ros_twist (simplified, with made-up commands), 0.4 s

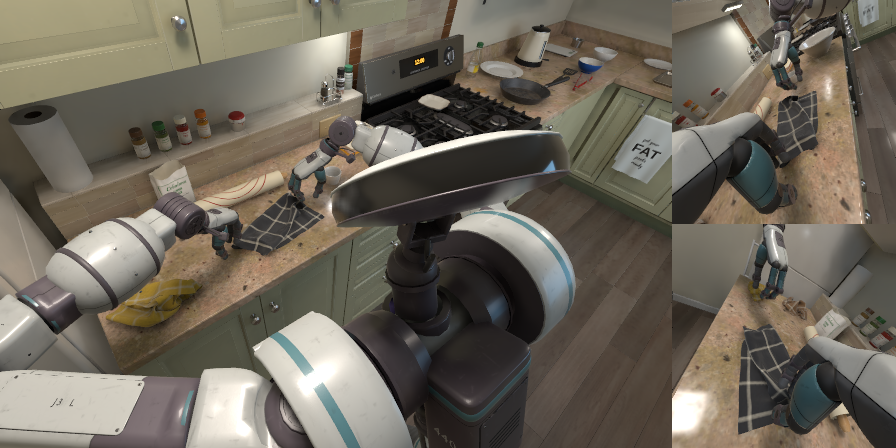R 715 -222 1007, 0 -1 -100, 37 93 0, 28, tips 22 34 153, 30 82 155, 6 82 155. L 631 107 1028, 1 0 -100, -63 77 0, 38, tips 21 -29 153, 30 -87 155, 6 -87 154. Base. Camera -66 287 1796, 55 -45 -71, -60 -80 4

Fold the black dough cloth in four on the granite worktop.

right_twist: {linear: {x: -0.056, y: -0.019, z: -0.051}, angular: {x: 0.00, y: 0.02, z: -0.38}}
right_gripper: {position: 0.028}
right_thumb: {thumb_x: 0.000, thumb_y: 0.000, thumb_z: 0.000}
right_index: {index_x: 0.000, index_y: 0.000, index_z: 0.000}
right_middle: {middle_x: 0.000, middle_y: 0.000, middle_z: 0.000}
left_twist: {linear: {x: 0.000, y: 0.000, z: 0.000}, angular: {x: 0.00, y: 0.00, z: 0.00}}
left_gripper: {position: 0.038}
left_thumb: {thumb_x: 0.000, thumb_y: 0.000, thumb_z: 0.000}
left_index: {index_x: 0.000, index_y: 0.000, index_z: 0.000}
left_middle: {middle_x: 0.000, middle_y: 0.000, middle_z: 0.000}
cmd_vel: {linear: {x: 0.000, y: 0.000}, angular: {z: 0.000}}
